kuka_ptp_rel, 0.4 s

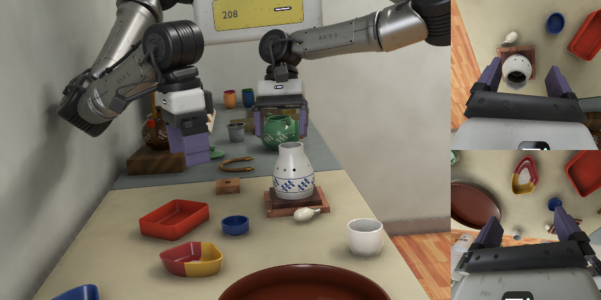R joints 43 25 -43 101 49 -113 119, 515 -154 210, 1 2 -100, -94 -35 -1, 94. L joints 73 17 -113 136 37 -91 -70, 294 17 175, 37 -10 -92, -26 -97 0, 80. Torso joints 429. Base. Camera 1337 -61 424, -97 -4 -26, -1 99 -10

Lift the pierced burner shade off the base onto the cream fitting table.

R: PTP_REL {A1 0.01, A2 -0.06, A3 -0.02, A4 -0.04, A5 -0.02, A6 0.02, A7 0.02}
L: PTP_REL {A1 -1.18, A2 0.98, A3 -0.91, A4 2.15, A5 -1.25, A6 -2.56, A7 3.28}
